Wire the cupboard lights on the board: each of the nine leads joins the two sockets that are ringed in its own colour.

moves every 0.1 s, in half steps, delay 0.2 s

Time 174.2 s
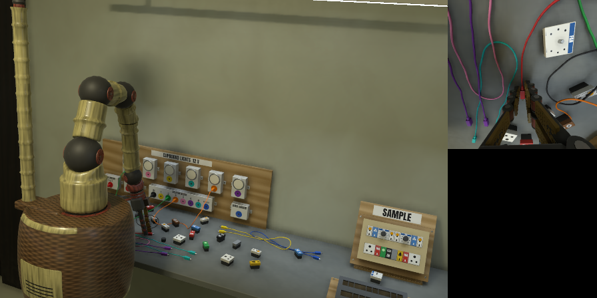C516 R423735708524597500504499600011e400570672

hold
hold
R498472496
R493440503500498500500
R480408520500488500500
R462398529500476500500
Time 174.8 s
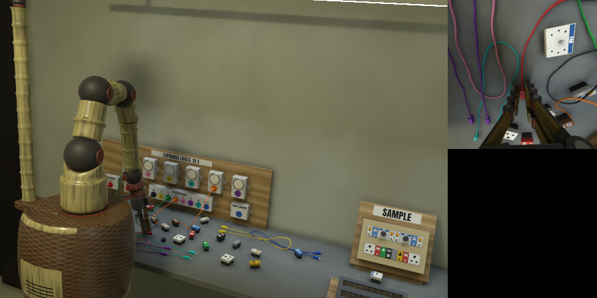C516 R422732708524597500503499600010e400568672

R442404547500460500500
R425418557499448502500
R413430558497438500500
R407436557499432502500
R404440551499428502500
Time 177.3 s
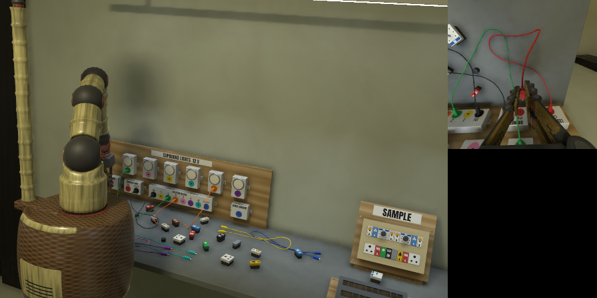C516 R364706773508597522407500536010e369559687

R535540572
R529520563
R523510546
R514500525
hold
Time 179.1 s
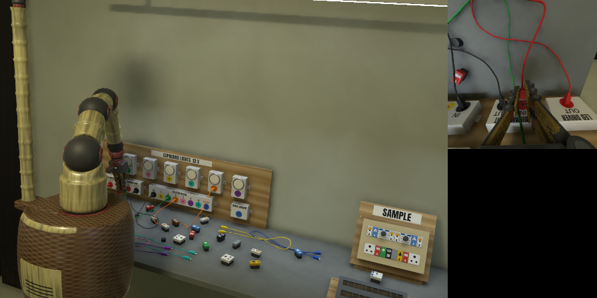C516 R374719793509597523407500536010e376581699

R505496506500498500500
R509496514
R511496515500498500500
R509498511
R506496509
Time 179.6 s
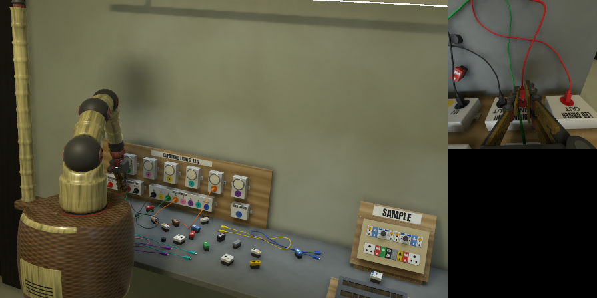C516 R375719795509597522406500535010e377582699

R507496507
R507496510
R508494513
R510494517
R510494520
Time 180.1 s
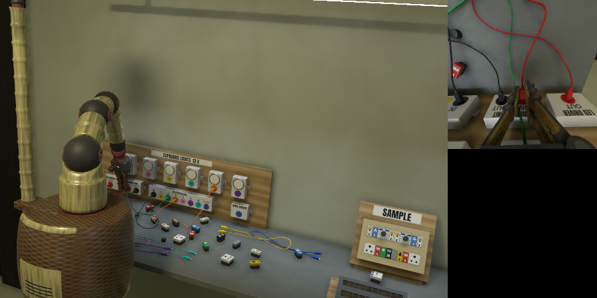C516 R375719797508597522406501534010e377585700

R511492523
R511492525
hold
hold
R506492509
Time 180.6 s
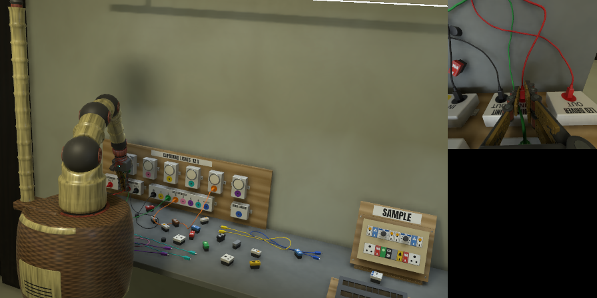C516 R376719799508598520406501534011e378588701

R503494500
R501494496
R500494490
R500494490
hold
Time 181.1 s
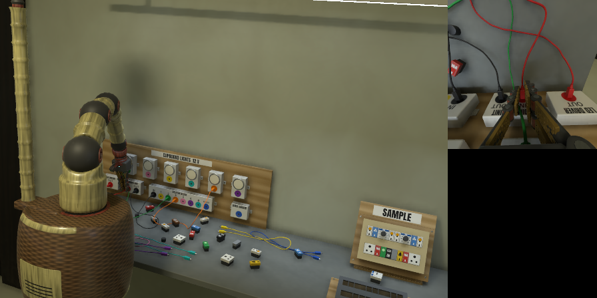C516 R376719799508597522406500534010e378586701

hold
R500494490500500500522
hold
hold
hold
hold
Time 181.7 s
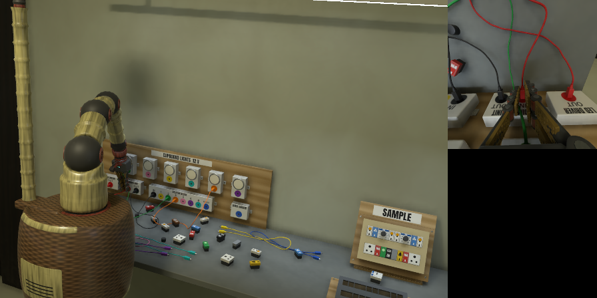C516 R376719799508597523406500534010e378585700

R501494498
hold
hold
hold
hold
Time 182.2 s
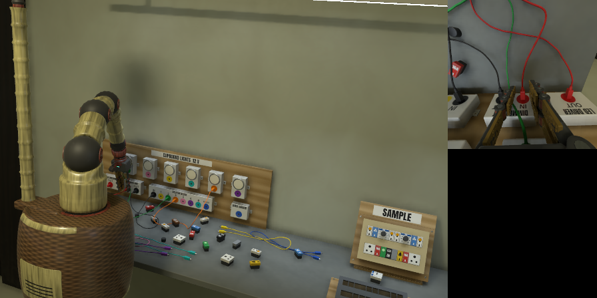C516 R376719798508597523406500534032e378585700

hold
hold
R489488467
R477478439
R472458426
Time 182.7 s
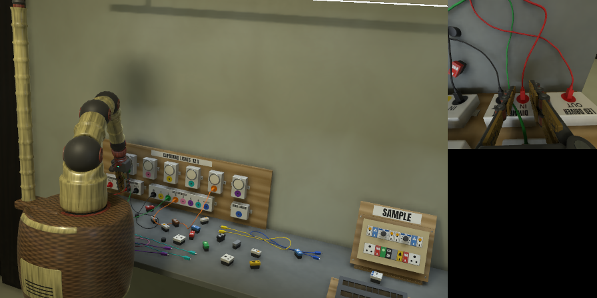C516 R376719798508597523406500534032e378585700

R474440427
R480418439500498500500
R492408450497494500500
R519416457497486500500
R550436455497476500500
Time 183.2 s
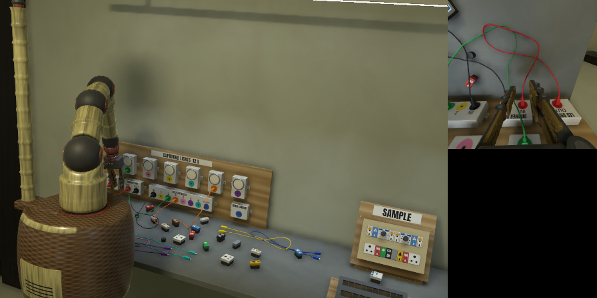C516 R369708782508597524406500533032e374565691

R588460450499464502500
R612476448499454502500
R620492446498450499500
R612500450498448499500
R604506454498446499500
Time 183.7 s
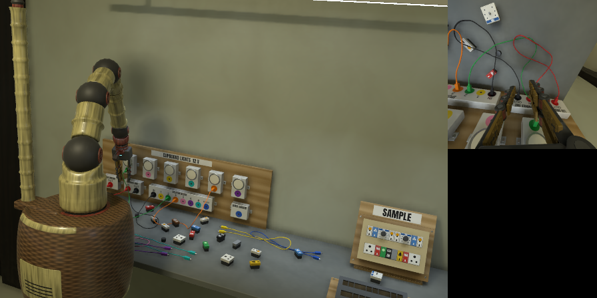C516 R385693770501597525400499508032e386548682

R602508458500444500500
R603510456500442500500
R613512453501436498500
R622516450501432498500
R625520450500430500500
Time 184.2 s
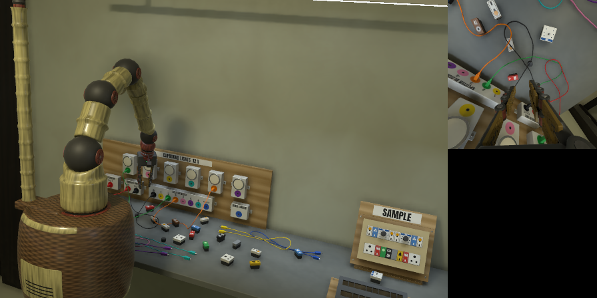C516 R413696758490597522408499460032e406547677

R624520454498430499500
R623520456500432497500
R622518457501436498500
R620516456501442498500
R621514459501450498500
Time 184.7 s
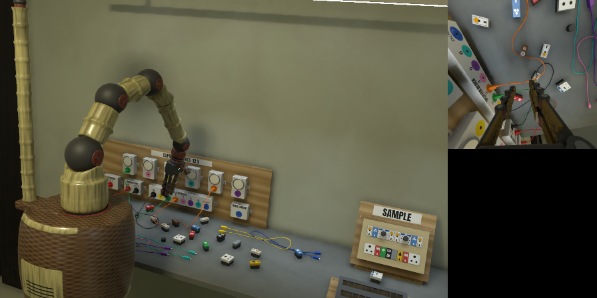C516 R446701747479597512448500414032e428556674

R621512462500458497500
R621512462500468497500
R620510463500482497500
R619510462
R620512463
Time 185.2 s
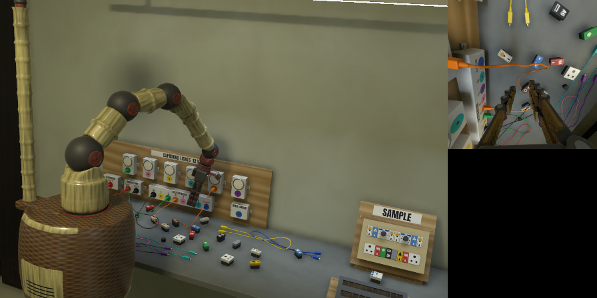C516 R478706737475597503489500401032e447569672

R615518464
R601526469
R582534475
R552540483
R527540490
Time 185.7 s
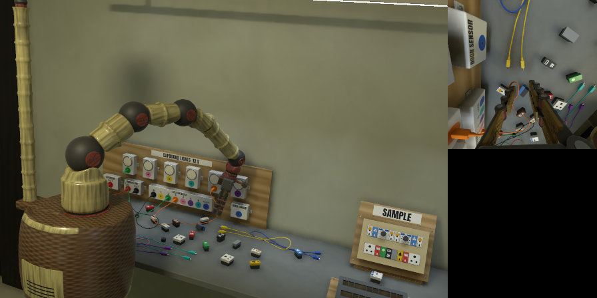C516 R509711728475597502492500400032e463583666

R508522496
R500504497
hold
hold
hold
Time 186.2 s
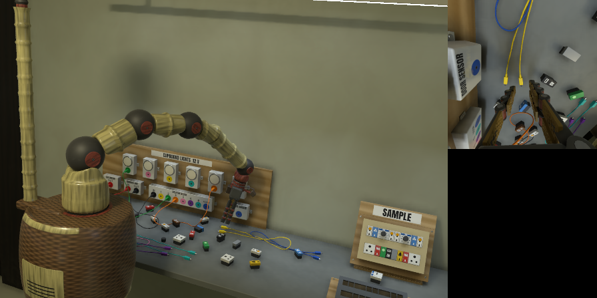C516 R518719725476597502491500400032e468593665

hold
hold
hold
R493496500
hold
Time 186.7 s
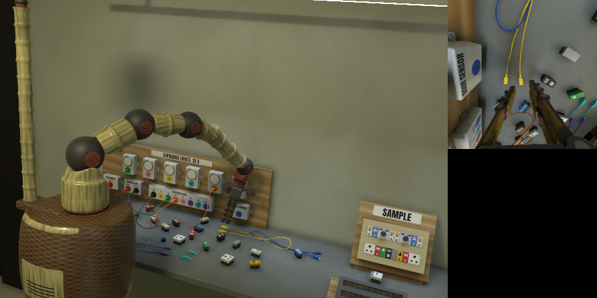C516 R518719725476597502491500400032e468593665

R493496500
hold
R497496498
hold
R498506499500498500490
R498528503500496500500
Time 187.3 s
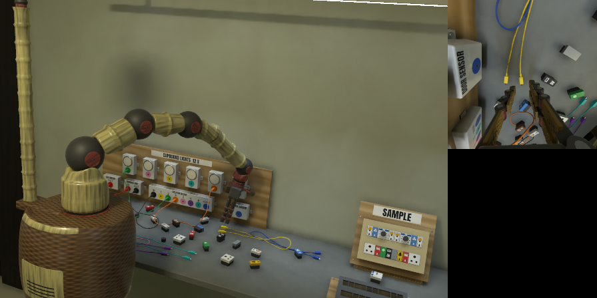C516 R517719726476597502491500400032e468593665

R496550505500494500500
R496562505500494500500
R499558502502494501500
R497546498
R497526498
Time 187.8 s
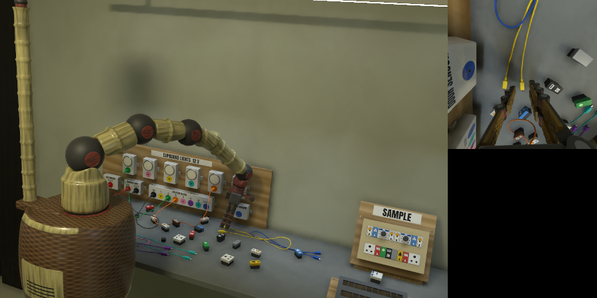C516 R517728727475597501495499400031e468603667

hold
R497504498501500498477
hold
R497504500
hold
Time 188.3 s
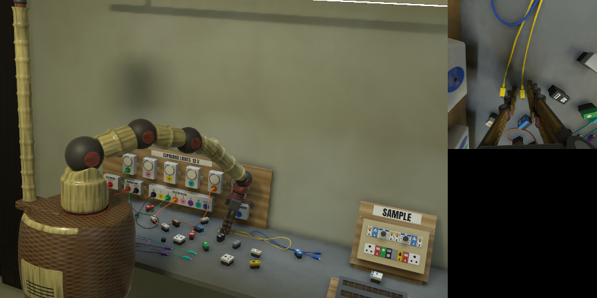C516 R517735727475597501497500400020e469610667

hold
hold
hold
hold
hold
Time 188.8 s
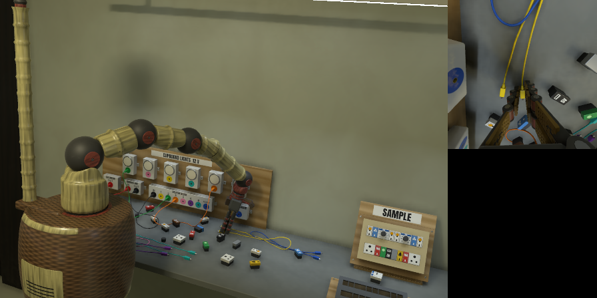C516 R518735727475597501497500400011e469610667

hold
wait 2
R500472497
R505440496500502500500
R520400497500510500500
R526380494499522502500
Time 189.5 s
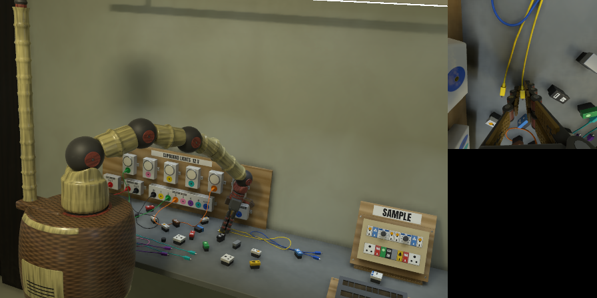C516 R518732727475597501497500400010e469609667

R537370493500534500500
R543372492500544500500
R547374492500554500500
R549376493499560502500
R549378493499564502500
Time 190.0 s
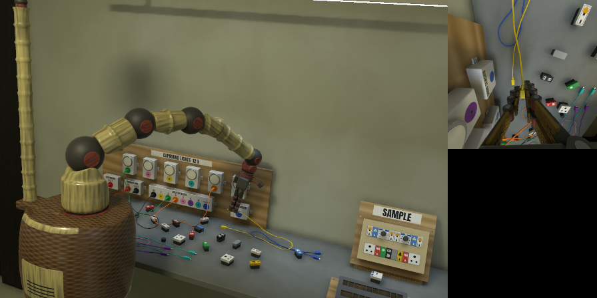C516 R528702726477597508469501405010e470588662

R547378492500568500500
R542376493498570499500
R536372494498572499500
R524370498500572500500
R514368501500570500500
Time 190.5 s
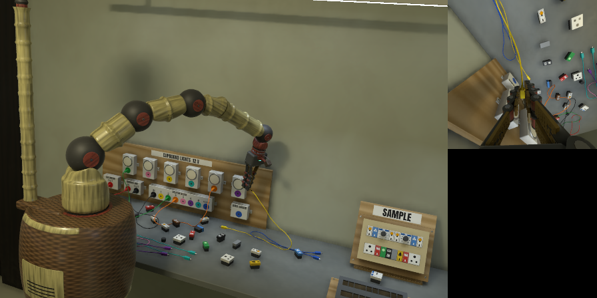C516 R541671724485597520420500440010e470569653

R503366502497568500500
R495366504497566500500
R483364507500562500500
R474366508500556500500
R464368509500550500500
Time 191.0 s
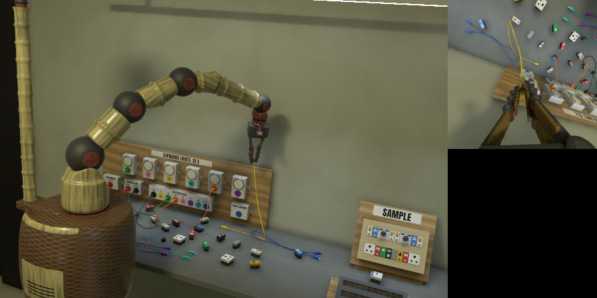C516 R543637725500597524400500499010e461548647

R457370508499542502500
R450372508499528502500
R446374506499514502500
R445376497
R448376487
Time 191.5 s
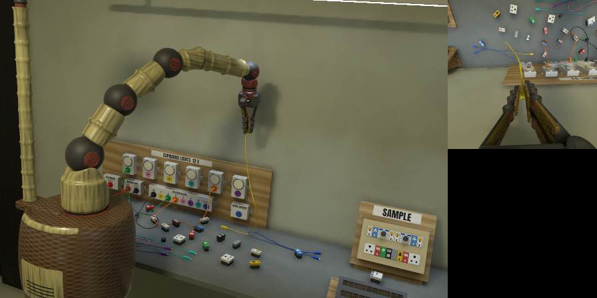C516 R533603727508597523406500535010e448532644

R447378474
R447378464
R449382451
R452386440
R456392431
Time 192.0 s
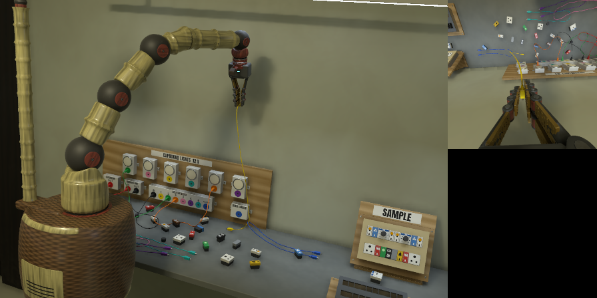C516 R520572722509597523407500536010e437521638

R458396425
R461402418
R464410413
R469422416
R475434425
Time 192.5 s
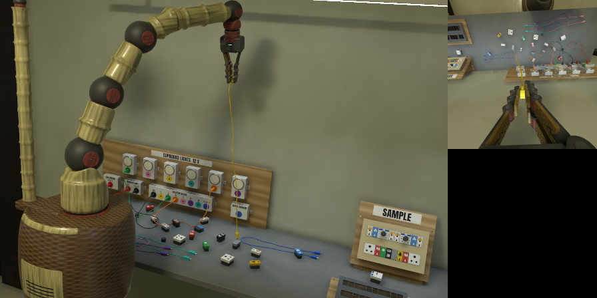C516 R510545703509597523407500536010e426510626

R481450442
R486464455
R492480474
R495492489500500500500
hold
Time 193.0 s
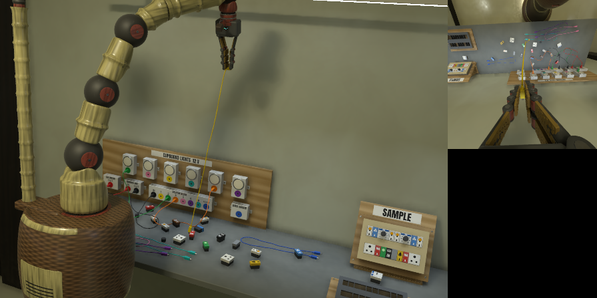C516 R505532687508597523406500535010e420506617

hold
hold
hold
R494496495
hold
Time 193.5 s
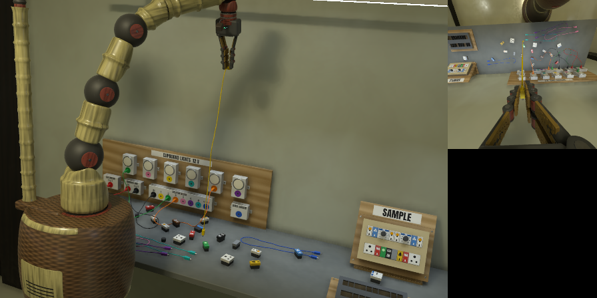C516 R505531687508597523407499536010e420505616

R495498496
hold
hold
hold
hold
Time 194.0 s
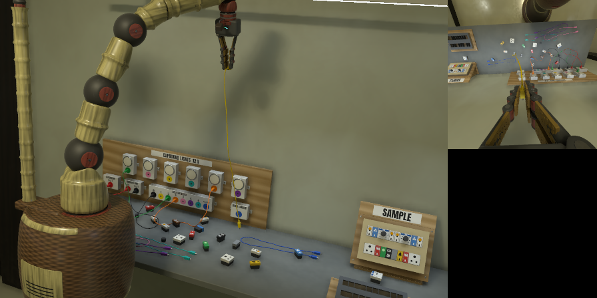C516 R504532686508597523407499535010e419505616

hold
hold
hold
hold
R497496498
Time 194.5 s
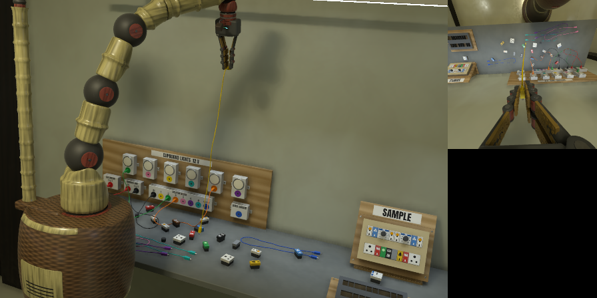C516 R504532686508597523407499535010e419505616

hold
hold
hold
hold
hold
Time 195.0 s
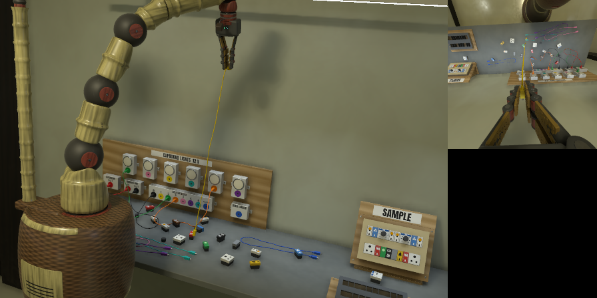C516 R505532686508597523407499535010e419505616

hold
hold
hold
hold
hold
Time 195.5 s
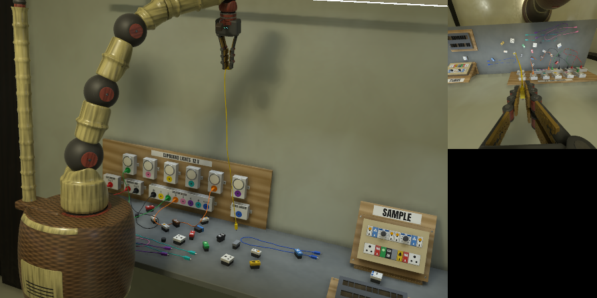C516 R505532686508597523407499535010e419505616

hold
hold
hold
hold
hold
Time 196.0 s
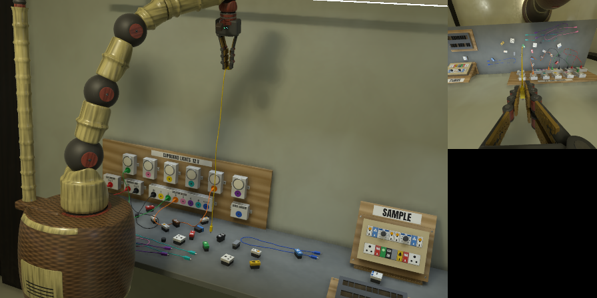C516 R505532686508597523407499535010e419505616

hold
hold
hold
hold
hold
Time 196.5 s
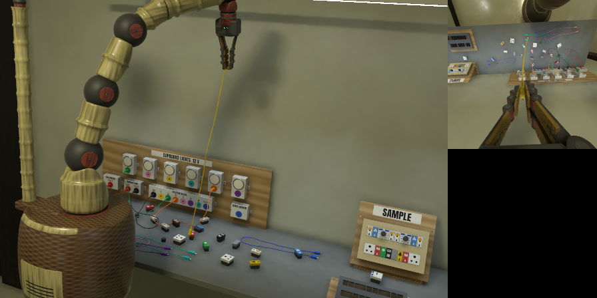C516 R505532686508597523407499535010e419505616

hold
hold
hold
hold
hold
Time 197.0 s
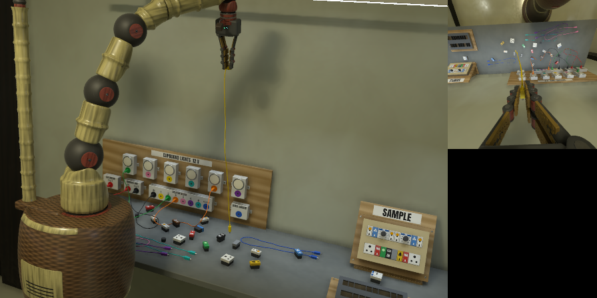C516 R505532686508597523407499535010e419505616

hold
hold
hold
hold
hold
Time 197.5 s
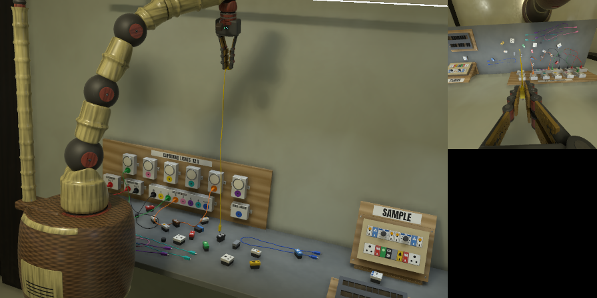C516 R505532686508597523407499535010e419505616

hold
hold
hold
hold
hold
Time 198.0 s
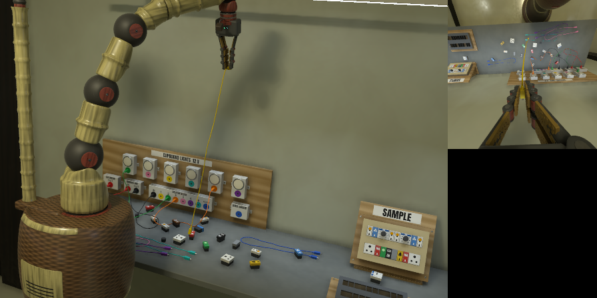C516 R505532686508597523407499535010e419505616

R457492508
R416490518
R380484527
R365484531
R361486533
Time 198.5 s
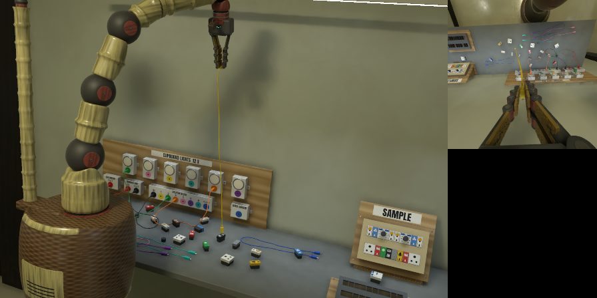C516 R495531689508597522407500536010e413503614

R364490535
R367490537
R367492537
R364494535
R361494533
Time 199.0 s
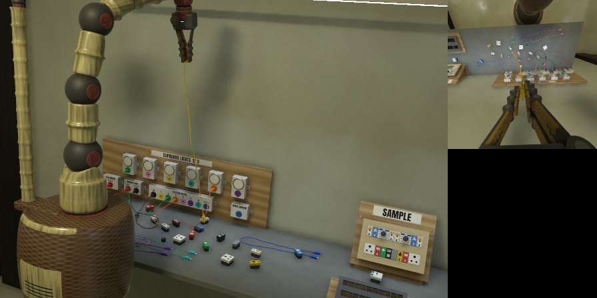C516 R458528698509597522407501536010e396499605

R361496533
R362498534500500500500
R364504535
R364508538500498503500
R367512537
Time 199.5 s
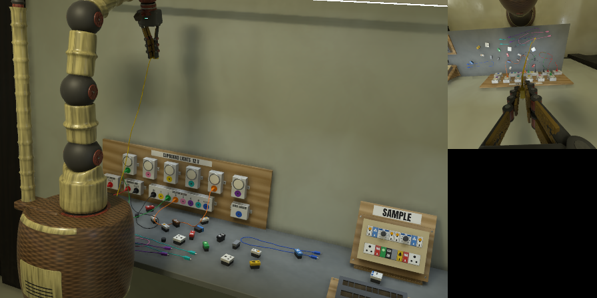C516 R422528707511597522407502536010e388499598

R367516537
R368526536
R374540535
R387562534
R404582534
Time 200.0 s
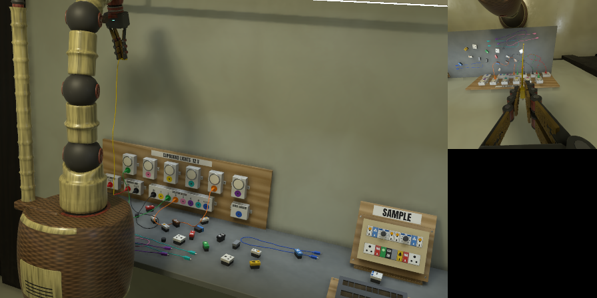C516 R387534718510597522407502536010e387499602

R425600542
R444610551
R458616561
R466616567
R473616575
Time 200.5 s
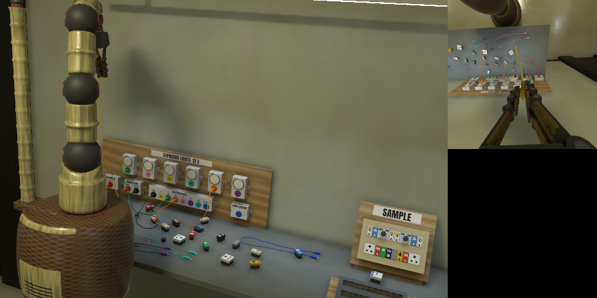C516 R365558729510597522407501536010e383501611

R478614578
R483612582
R486610584
R490610586
R494608587
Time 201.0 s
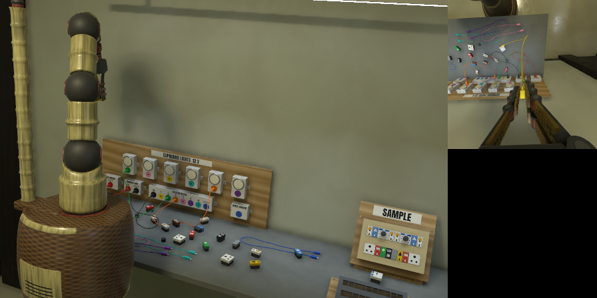C516 R358588750509597521407501535010e378507631

R498608588
R501610587
R506614583
R513616578
R522620568
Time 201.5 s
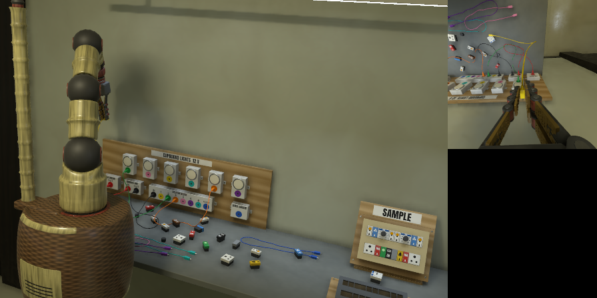C516 R355617774509597521407501536010e373521656

R531624557
R543626543
R552626530
R564624514
R574622497
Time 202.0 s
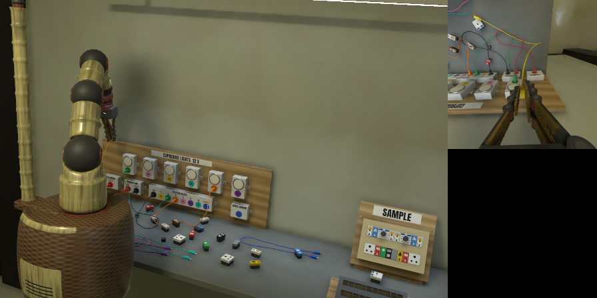C516 R362649790509597522407501536010e372540676

R585614478
R591608462
R595598450
R595592443
R598590440
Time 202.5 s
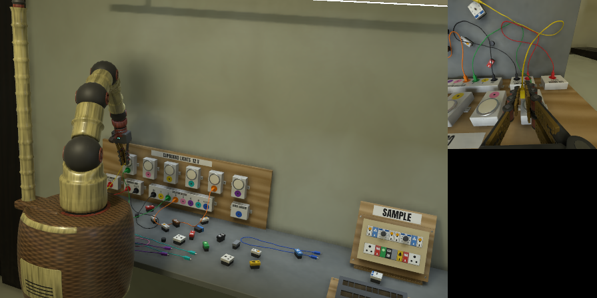C516 R381679787509597522406500535010e380551684

R598588443
R598588450
R596586459
R588580474
R576570491
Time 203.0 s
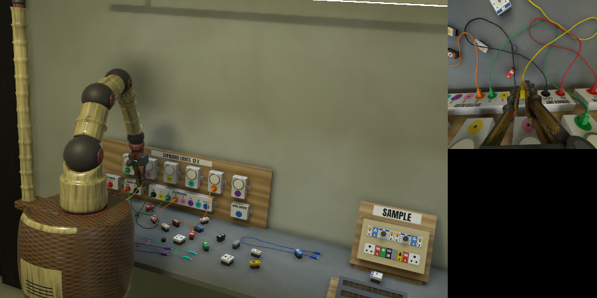C516 R406704773509597522406500535010e393558685

R557550509
R538532520
R518512516
R505502504
hold
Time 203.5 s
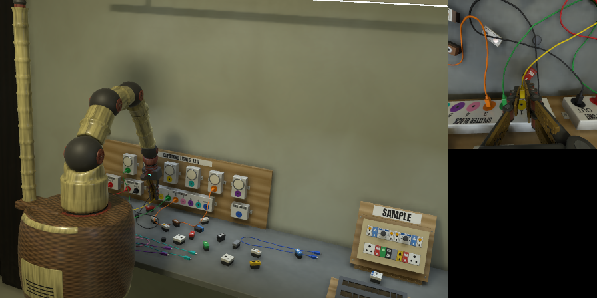C516 R422719775509597522407500536010e404571690

hold
hold
hold
hold
R502496497
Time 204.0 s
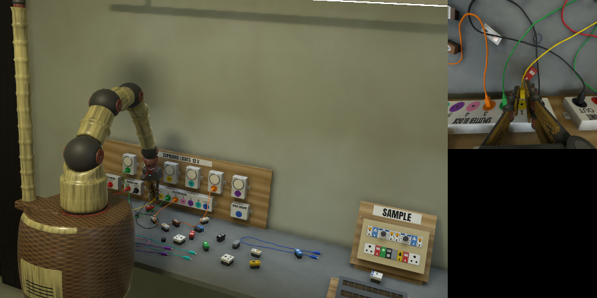C516 R422719775509597522407501536010e404572691

hold
hold
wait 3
R504496498
R506496499
R506496499
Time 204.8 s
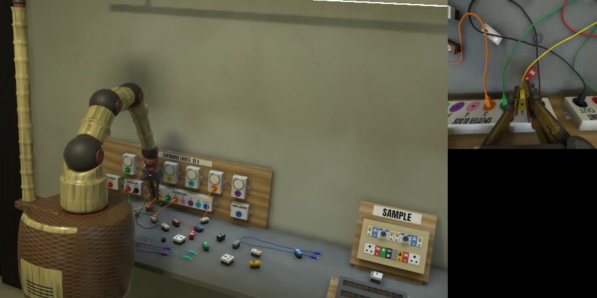C516 R422719775509597522407501536010e404572691

hold
hold
R505496506500498500500
R511496513500496500500
R509496514
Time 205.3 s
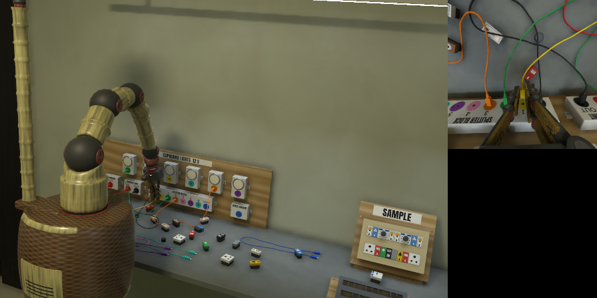C516 R423719775509597522406501535010e405573691

R507496510
R506498509
R506496509
R507494510
R509494514
